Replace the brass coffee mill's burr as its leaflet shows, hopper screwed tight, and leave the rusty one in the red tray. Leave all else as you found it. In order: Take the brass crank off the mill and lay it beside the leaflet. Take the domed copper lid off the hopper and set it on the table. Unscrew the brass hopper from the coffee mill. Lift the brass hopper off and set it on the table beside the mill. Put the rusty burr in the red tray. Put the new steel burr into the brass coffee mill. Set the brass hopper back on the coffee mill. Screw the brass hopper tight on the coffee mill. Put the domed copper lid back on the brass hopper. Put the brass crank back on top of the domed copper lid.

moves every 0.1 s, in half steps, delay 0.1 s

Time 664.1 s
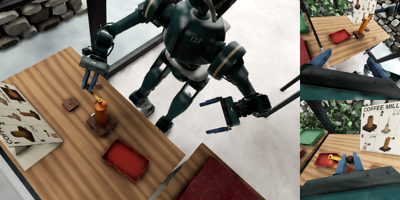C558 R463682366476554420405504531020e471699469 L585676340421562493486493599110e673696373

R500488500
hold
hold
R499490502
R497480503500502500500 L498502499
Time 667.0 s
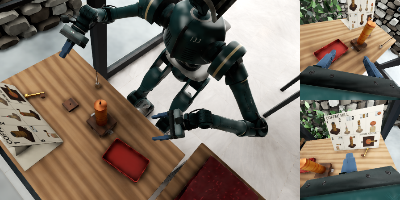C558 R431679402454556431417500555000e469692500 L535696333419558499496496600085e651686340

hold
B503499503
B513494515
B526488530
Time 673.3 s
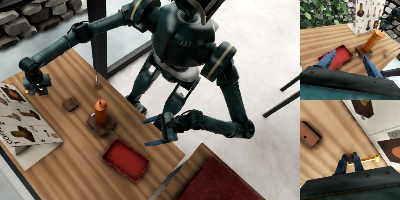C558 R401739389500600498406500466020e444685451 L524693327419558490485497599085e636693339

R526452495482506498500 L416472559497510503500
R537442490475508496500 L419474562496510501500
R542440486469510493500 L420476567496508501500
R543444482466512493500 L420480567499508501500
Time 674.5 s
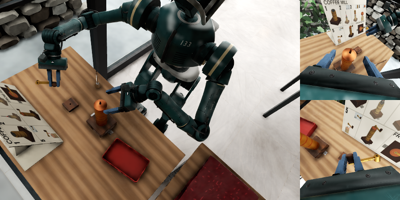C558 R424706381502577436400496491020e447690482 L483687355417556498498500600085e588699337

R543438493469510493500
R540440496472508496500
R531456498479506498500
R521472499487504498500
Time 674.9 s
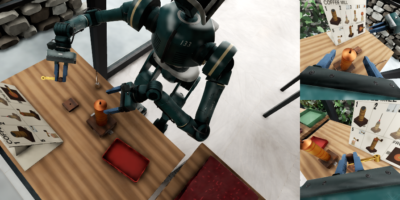C558 R433692380499560420400499500020e450692490 L484687355417556498498500600085e588699337

R510486499
R503496500
hold
hold
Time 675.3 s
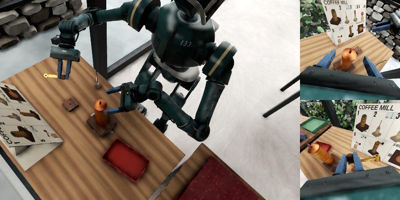C558 R436688380498555417400500502020e451692491 L484687355417556498498500600085e588699337

L494504500
L487512501499502501500
L480520502
L475524499500500500500
L473524501
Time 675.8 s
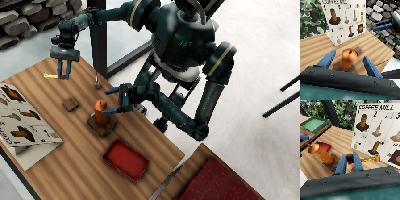C558 R436688380498555417400500502020e451692491 L481690355417556499499500600085e587700338

L476522501
L482518501
L486514500
L493508498
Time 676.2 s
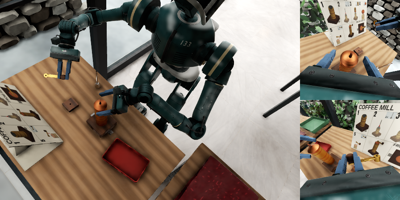C558 R436688380498555417400500502020e451692491 L476695355417556499499500600085e584701340

hold
hold
L500500500500500500460
L500500500500500500460
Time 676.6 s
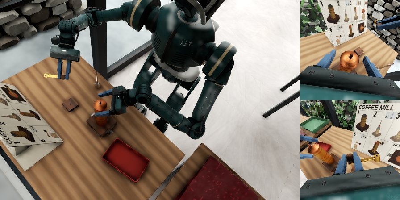C558 R436688380498555417400500502020e451692491 L475696355417556499499500600085e584702341

L500500500500500500460
L500500500500500500460
L500500500500500500460
L500500500500500500460
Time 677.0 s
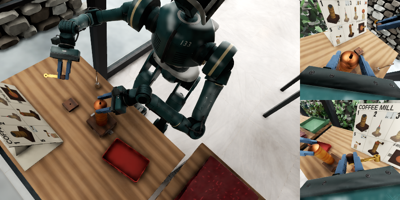C558 R436688380498555417400500502020e451692491 L475696355417556499499500600054e584702341

L500500500500500500490
L500500500500500500490
L500500500500500500490
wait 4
L500486500
L500472500
R500498500 L500452500
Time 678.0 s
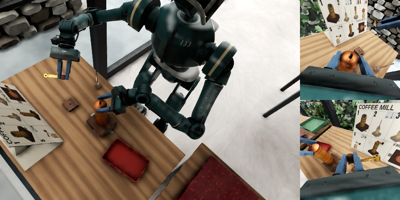C558 R436689380498555417400500502020e451692491 L475696355418558499499500600054e583701341

L500432500
L503452500
L501456499
L510460502
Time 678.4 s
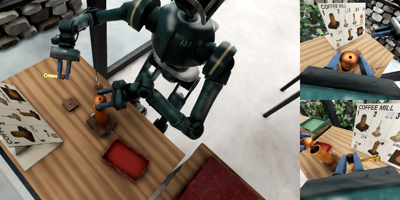C558 R436688380498555417400500502020e451692491 L475684355417556499499500600053e580696338

L521472505
L537496504
L554518502
L568544499
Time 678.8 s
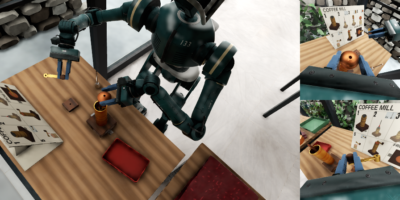C558 R436688380498555417400500502020e451692491 L481680355417556499499500600053e581694336

L577564497
L577574491
L574576486
L569578483
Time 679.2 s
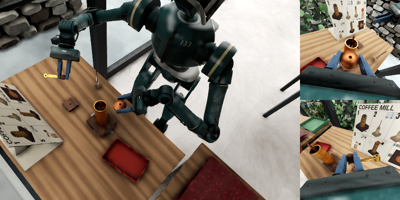C558 R436688380498555417400500502020e451692491 L498694354417556499499500600053e601702338

L566580480
L565584475
L560586474503500500500
L555588471
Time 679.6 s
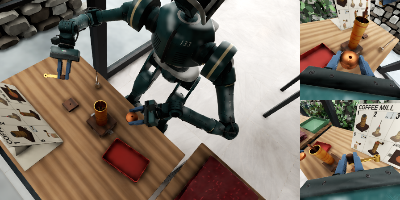C558 R436688380498555417400500502020e451692491 L513713349417556499499500600053e627704343

L551588469
L541586473
L530580477
L519560485
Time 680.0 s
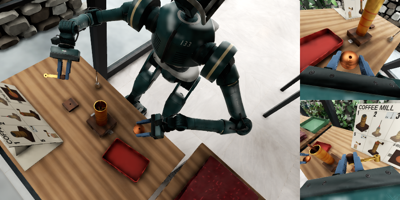C558 R436688380498555417400500502020e451692491 L523732343417556499499500600053e642699348

L507538493
L501518499
hold
hold
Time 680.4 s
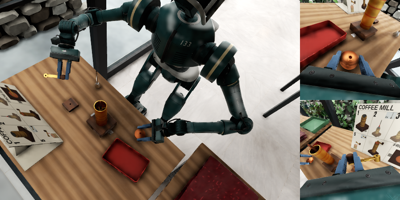C558 R436688380498555417400500502020e451692491 L525739341417556499499500600053e644699350

hold
L500506500
L499514499
L499518501
L500518500
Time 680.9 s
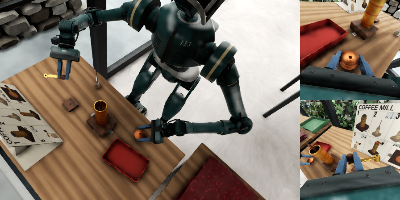C558 R436688380498555417400500502020e451692491 L525741341417556499499500600053e644700350

L500516500
L500512500
hold
hold
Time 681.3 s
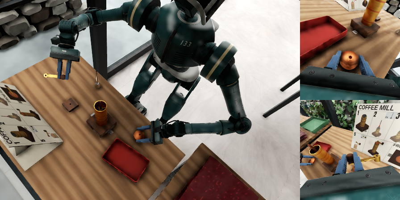C558 R436688380498555417400500502020e451692491 L525744341417556499499500600053e643701351

L500504500500500500526
hold
hold
hold
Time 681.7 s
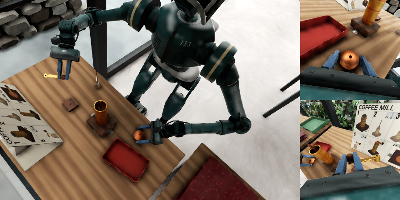C558 R436688380498555417400500502020e451692491 L525745341417556499499500600068e643701351

hold
hold
L503498500
L508490500
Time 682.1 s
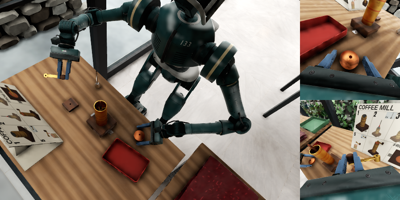C558 R436688380498555417400500502020e451692491 L525745341417556499499500600079e643701351

L517480501
L525466501499500499500
L528454501499502496506
L520440503497506491500
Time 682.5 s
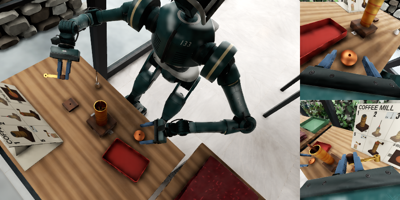C558 R436688380498555417400500502020e451692491 L529739341418557499499501600079e647697350

L507426507495510486500
L491414508492514483500e476470457
L481410509492518480500
L471410510491520476500
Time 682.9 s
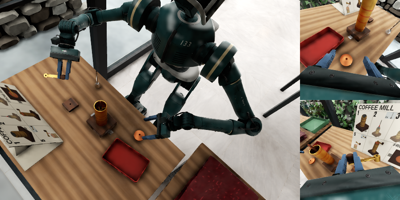C558 R436688380498555417400500502020e451692491 L529721343425566503508505600085e647690344

L467412512490520474500
L463418513488520473500
L461426511488520470500
L457430510488522470500
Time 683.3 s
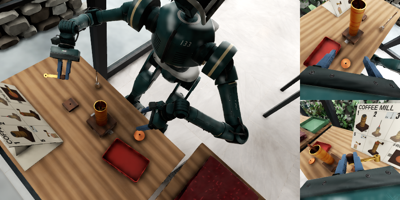C558 R436688380498555417400500502020e451692491 L521702346440580508524509597085e626688332

L454434510488522473500
L450440511488520473500
L446446512488520473500
L436450513488520473500e384410499
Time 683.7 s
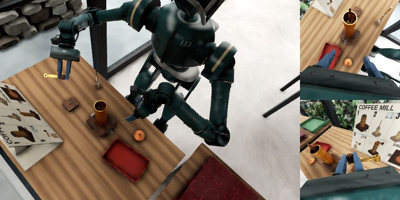C558 R436688380498555417400500502020e451692491 L510688348460591509542509590085e597677324

L429458515490520471500e401386505
L422472513488520473500e404388521
Re500500500 L416490513489518477500e401424541
L419512513491514481500
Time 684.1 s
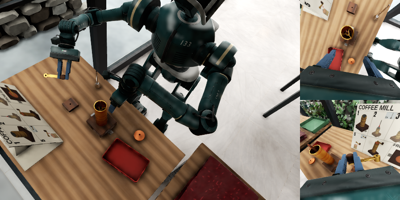C558 R436688380498555417400500502020e451692491 L494680352482598506557506582085e573655326

L427534513492514483500
L442552511493512484500
L456560506495510489500
L474552502496508493500
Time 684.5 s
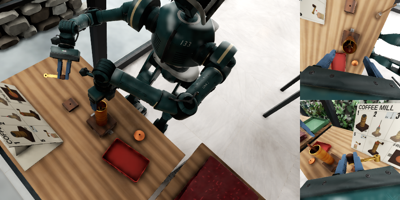C558 R436688380498555417400500502020e451692491 L480688355497600502566501575085e554650338

L490538501497504497500
L497518500499502499500
L500506500
hold
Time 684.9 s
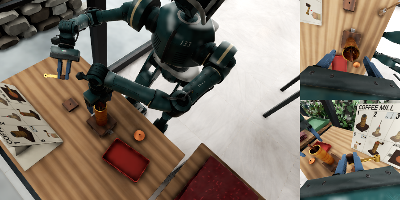C558 R436688380498555417400500502020e451692491 L477694355500600500568500573085e550653342

hold
L501512501
L500526503
L500536503
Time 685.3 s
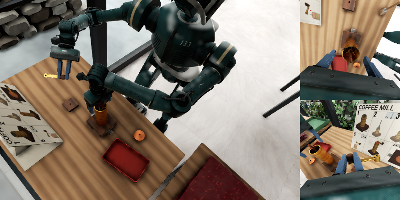C558 R436688380498555417400500502020e451692491 L478696355500600500568500573085e550653342

L500540503
L500536503
L501528501
L500516500
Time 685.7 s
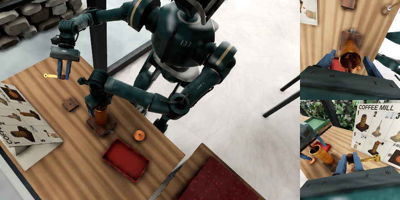C558 R436688380498555417400500502020e451692491 L477705356500600500568500573085e550657342

hold
hold
L500500500500500500460
L500500500500500500460
L500500500500500500460
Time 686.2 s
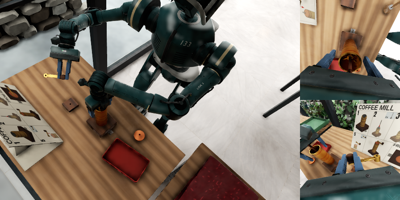C558 R436688380498555417400500502020e451692491 L477706356500600500568500573085e550659342

L500500500500500500460
L500500500500500500460
L500500500500500500460
L500500500500500500490
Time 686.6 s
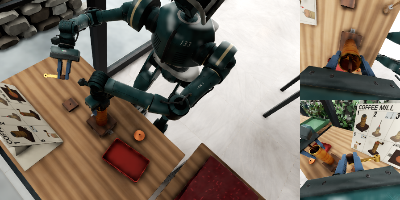C558 R436688380498555417400500502020e451692491 L477706356500600500568500573056e550659342

L500500500500500500490
L500500500500500500490
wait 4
L500498500500484500500
L500498500500464500500
L500498500500434500500
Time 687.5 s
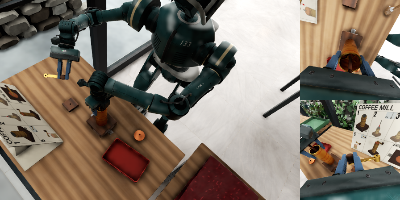C558 R436688380498555417400500502020e451692491 L477706356500600500562500578055e550659342

L500498500500408500500
L500498500499398501500
L500498500499398501500
L500498500499398501500
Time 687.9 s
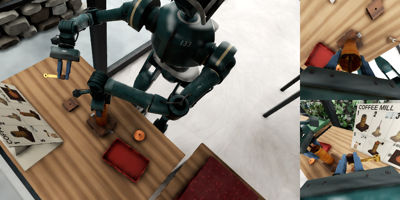C558 R436688380498555417400500502020e451692491 L478706356501600500498500600055e550659342

L500498500499398501500e501512501
L500498500499398501500
L500498500499398501500
L500498500499400501500
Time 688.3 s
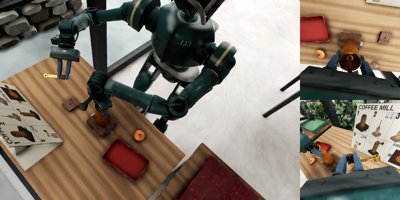C558 R436688380498555417400500502020e451692491 L478706356501600501428500569055e550661342

L500498500499400501500
L500498500499398501500
L500498500497398500500
L500498500497398500500
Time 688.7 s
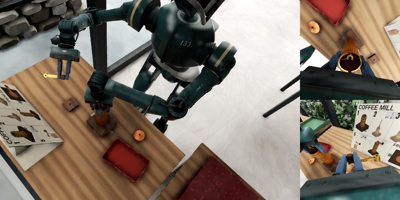C558 R436688380498555417400500502020e451692491 L478706356500600501400500499056e550663343

L500498500497398500500e501514504
L500498500497398500500
L500498500497402500500
L500498500497428500500
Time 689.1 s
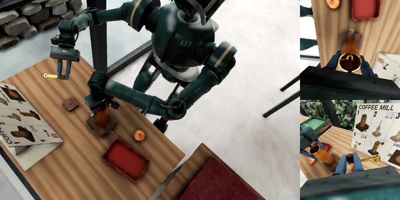C558 R436688380498555417400500502020e451692491 L478706356500600501430501429056e550666343

L500498500497458500500
L500498500497480500500
hold
hold
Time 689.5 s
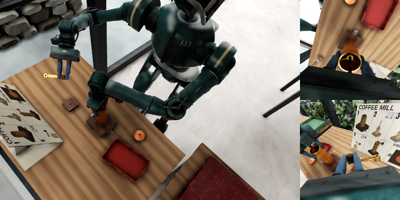C558 R436688380498555417400500502020e451692491 L478706356500600501453501412055e550667344

hold
hold
L500496500
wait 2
L500496500497500500515
L500496500497500500513
L501498501
hold
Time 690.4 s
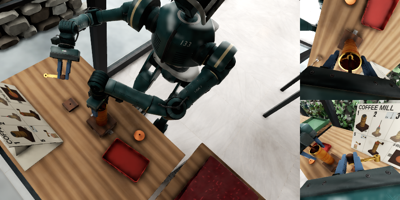C558 R436688380498555417400500502020e451692491 L477705356500600500453500412069e550666344

L500502500500510500500
L500500500500524500500
L501500499500550500500
L500500500500580500500
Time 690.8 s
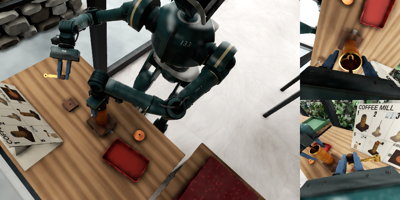C558 R436688380498555417400500502020e451692491 L478705356500600500446500416068e550666344

L500500500500596500500
L500500500500600497500
L500500500499602499500
L500500500500604500500
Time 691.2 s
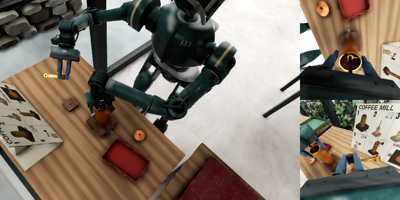C558 R436688380498555417400500502020e451692491 L478705356500600500405500469068e550663343

L501500499500602500500
L500500500500602500500
L500500500500602500500e501500499
L500500500501602499500
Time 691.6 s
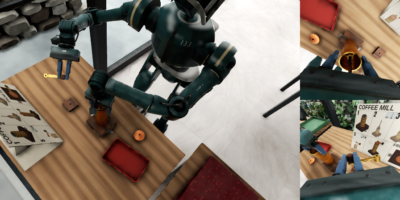C558 R436688380498555417400500502020e451692491 L478705356500600500411500546068e550661342

L500500500501604499500
L500500500500602500500
L500502500500602500500
L500500500500602500500
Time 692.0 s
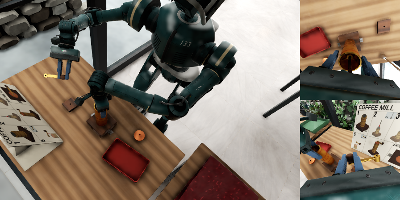C558 R436688380498555417400500502020e451692491 L478705356500600500470500596068e550660342

L500498500500602500500
L500500500500604500500
L500500500500604500500
L500500500500602500500
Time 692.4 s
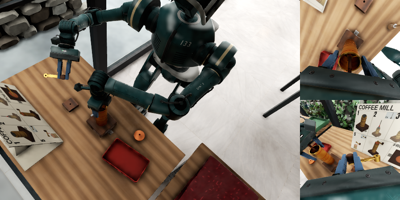C558 R436688380498555417400500502020e451692491 L477705356500600500547500588068e550658342

L500500500500602500500
L500500500500602500500
L500500500500602500500
L501500499499602499500
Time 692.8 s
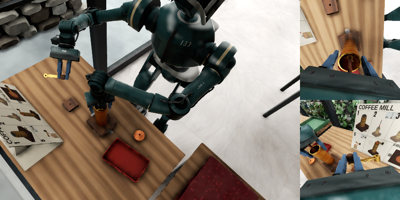C558 R436688380498555417400500502020e451692491 L477705356500600500596500528068e551657341

L501500499499602499500
L500500500501602499500
L500500500501602499500
L500500500500602500500
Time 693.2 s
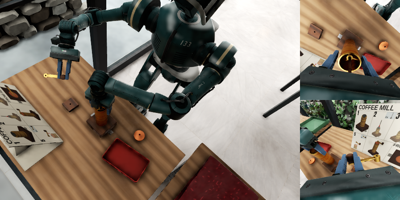C558 R436688380498555417400500502020e451692491 L478705356500600500588500452068e551656341

L500500500500602500500
L500500500500602500500e500504500
L500500500500586500500
L500500500499558499500
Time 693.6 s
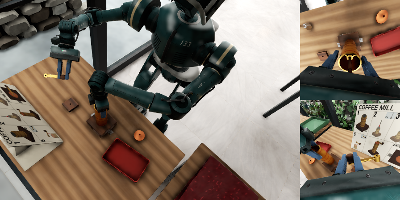C558 R436688380498555417400500502020e451693491 L478705356500600500528500404068e551656341

L500500500500530500500
L500500500500510500500
L500500500
hold
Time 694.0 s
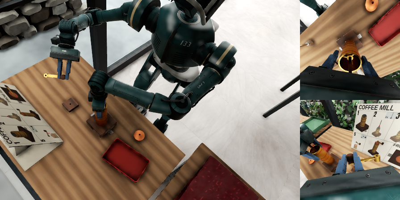C558 R436688380498555417400500502020e451693491 L478705356500600500500500400068e551656341

L500500500500500500460
L500500500500500500460
L500500500500500500460
L501500501500500500460
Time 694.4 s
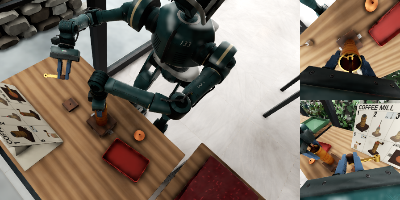C558 R436688380498555417400500502020e451693491 L478705356500600500500500400056e551655341

L501500501500500500490
L500500500500500500490
L500500500500492500490
L500498500500476500500
L501498501500450500500
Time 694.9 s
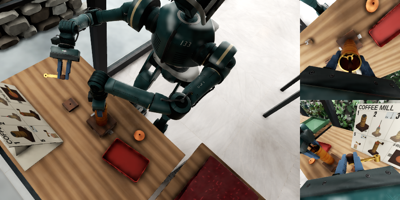C558 R436688380498555417400500502020e451693491 L478705356500600500505500400055e551655341

L500498500500420500500
L500498500500402500500
L500498500500396500500
L500498500499396501500
